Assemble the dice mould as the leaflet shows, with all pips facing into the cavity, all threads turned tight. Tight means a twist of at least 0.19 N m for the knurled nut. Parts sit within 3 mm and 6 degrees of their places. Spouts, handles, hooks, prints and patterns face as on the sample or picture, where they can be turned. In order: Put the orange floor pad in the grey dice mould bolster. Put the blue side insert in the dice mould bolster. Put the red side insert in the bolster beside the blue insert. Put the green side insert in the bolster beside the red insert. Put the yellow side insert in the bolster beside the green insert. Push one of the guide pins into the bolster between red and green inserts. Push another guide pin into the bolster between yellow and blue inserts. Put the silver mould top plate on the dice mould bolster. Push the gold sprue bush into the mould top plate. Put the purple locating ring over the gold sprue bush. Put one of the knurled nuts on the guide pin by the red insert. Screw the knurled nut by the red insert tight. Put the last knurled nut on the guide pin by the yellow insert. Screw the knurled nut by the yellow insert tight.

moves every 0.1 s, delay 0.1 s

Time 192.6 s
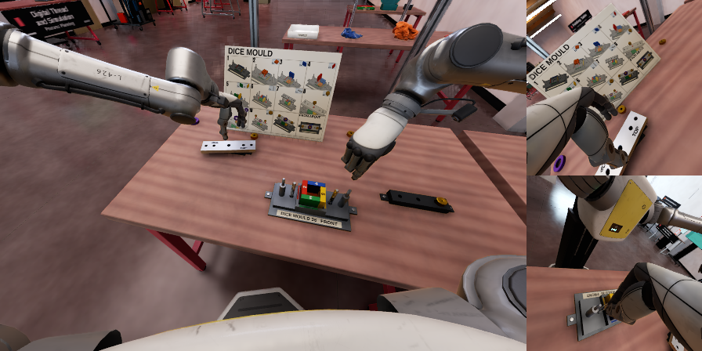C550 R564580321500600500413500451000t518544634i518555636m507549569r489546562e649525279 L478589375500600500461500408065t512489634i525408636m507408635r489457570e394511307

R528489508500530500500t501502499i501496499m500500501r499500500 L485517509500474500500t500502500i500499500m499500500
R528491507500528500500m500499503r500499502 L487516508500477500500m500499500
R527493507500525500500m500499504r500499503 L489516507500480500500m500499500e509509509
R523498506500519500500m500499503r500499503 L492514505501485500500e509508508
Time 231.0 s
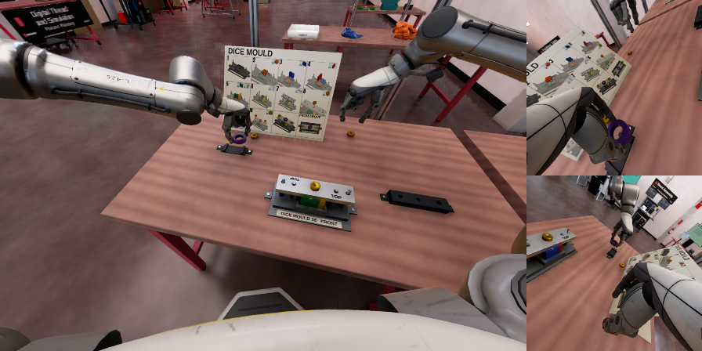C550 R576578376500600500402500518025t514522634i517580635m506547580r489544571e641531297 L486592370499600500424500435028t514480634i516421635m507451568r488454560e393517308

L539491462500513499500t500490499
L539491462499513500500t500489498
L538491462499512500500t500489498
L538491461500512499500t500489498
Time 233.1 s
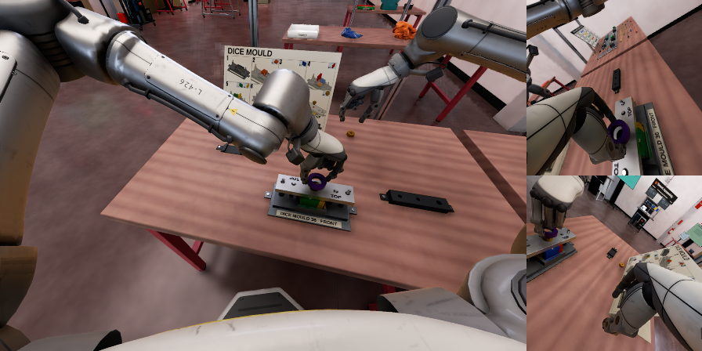C550 R576578376500600500402500518025t514522634i517580635m506547580r489544571e641531297 L539586320500600501402500482028t514480634i516421635m507451568r488454560e429511321

Lt500489498
Lt500489498
Lt500489498
Lt500490499
Lt500490499
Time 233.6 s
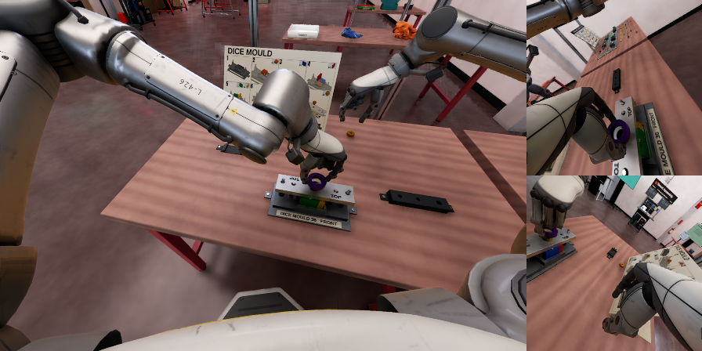C550 R576578376500600500402500518025t514522634i517580635m506547580r489544571e641531297 L539586320500600500402500482028t514480634i516421635m507451568r488454560e428511321

Lt500490499
Lt500489498
Lt500489498
Lt500489498
L500502500499500500500t500490498
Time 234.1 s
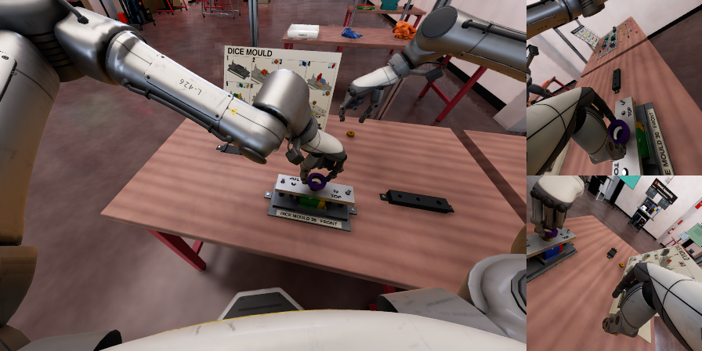C550 R576578376500600500402500518025t514522634i517580635m506547580r489544571e641531297 L539586320500600500402500482028t514480634i516421635m507451568r488454560e428511321

L500504500t500490499
L500506500t500490499
L499505499t500489499
L499505498t500489498
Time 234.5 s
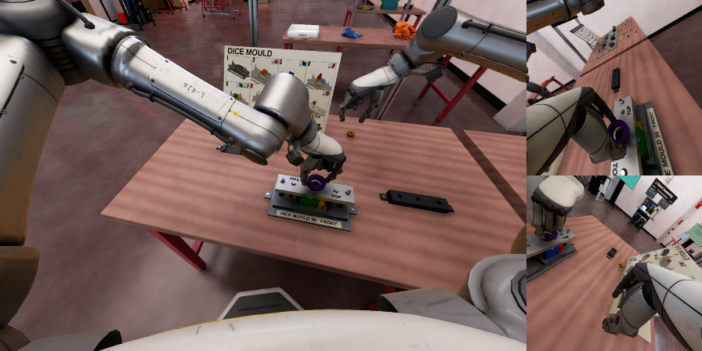C550 R576578376500600500402500518025t514522634i517580635m506547580r489544571e641531297 L539589320500600499402500482028t513480634i516421635m507451568r488454560e429513322

L499506498t500489498
L499506499t500489498
L499505499t500490498
L500503499t500490499
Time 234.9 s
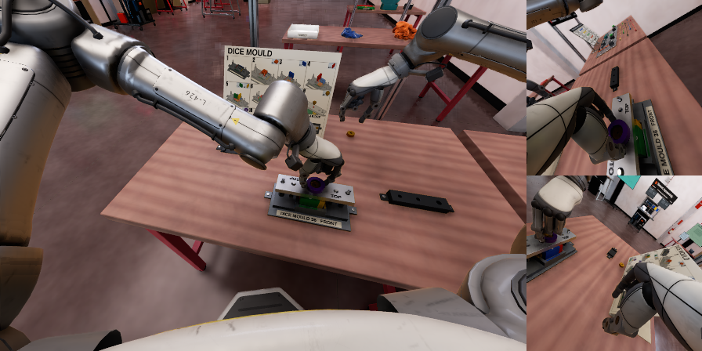C550 R576578376500600500402500518025t514522634i517580635m506547580r489544571e641531297 L539591320500600499402500482028t514480634i516421635m507451568r488454560e429515323

L500503499t500490499
Lt500489499
Lt500489498
Lt500489498
Lt500489498
Lt500491499i501508499
Lt500497500i500503500
L499500498t500501500i500499500
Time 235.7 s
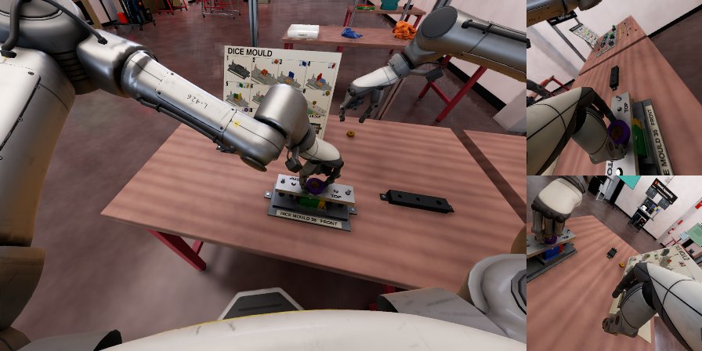C550 R576578376500600500402500518025t514522634i517580635m506547580r489544571e641532297 L539592320500600500402500482030t513482634i516421635m507451568r488454560e429517323

hold
Li500499500
Lt500501500i500499500
Lt500502500i500497500
Lt499506500i500492500m500501503r500501503
Lt499506500i500490500m500501506r500501506
Lt499505500i500491500m500500506
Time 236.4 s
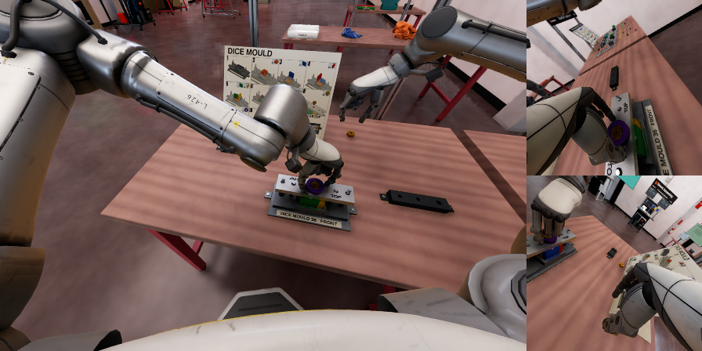C550 R576578376500600500402500518025t514522634i517580635m506547580r489544571e641531297 L539592320500600500402500482036t513486634i516416635m507452570r488455562e429517323

L499499499i500494500m500500506r501501506
L499495499m500501506r501501505
L499489500t500497500i500503500m500501505r500501504e501487496
L496482505t501492500i500509500r500501502
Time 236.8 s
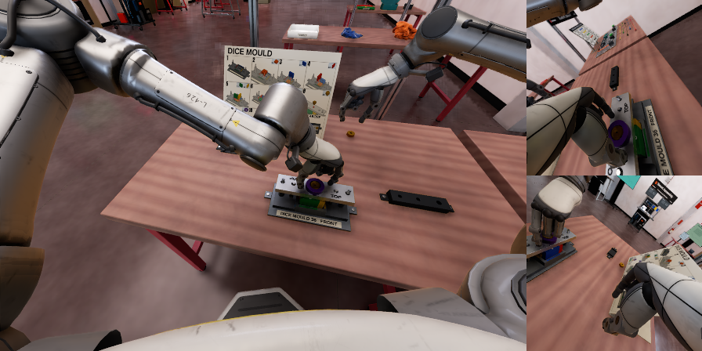C550 R576578376500600500402500518025t514522634i517580635m506547580r489544571e641531297 L539590320500600499402500482042t512489634i516409635m507453579r489456570e429514322

L491479513t501490500i500511500
L483485527i500505500
L476495539t500501500i500504500
L473503546t500501500
